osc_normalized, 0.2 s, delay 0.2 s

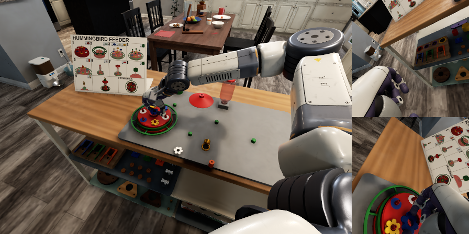R 582 -238 104, 2 1 -100, 93 37 2, 16, tips 17 22 107, 18 61 108, 6 45 65, -10 42 58, -22 41 53. L 450 340 76, 8 -4 -100, -90 42 -9, 23, tips 17 -20 106, 16 -73 108, 6 -44 74, -10 -40 66, -21 -39 59. Base. Head -33 44. Camera 119 -45 548, 61 -39 -69, -54 -84 0

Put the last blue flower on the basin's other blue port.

[0.036, 0.036, -0.029, 0.001, 0.001, -0.018, 0.97, 0.000, 0.000, 0.000, 0.000, 0.000, 0.000, 0.000, 0.000, 0.000, 0.000, 0.000, 0.000, 0.000, 0.000, 0.000, 0.000, 0.000, 0.000, 0.000, 0.000, 0.000, 0.51, 0.000, 0.000, 0.000, 0.000, 0.000, 0.000, 0.000, 0.000, 0.000, 0.000, 0.000, 0.000, 0.000, 0.000, 0.000, 0.000, 0.000, 0.000, 0.000, 0.000]
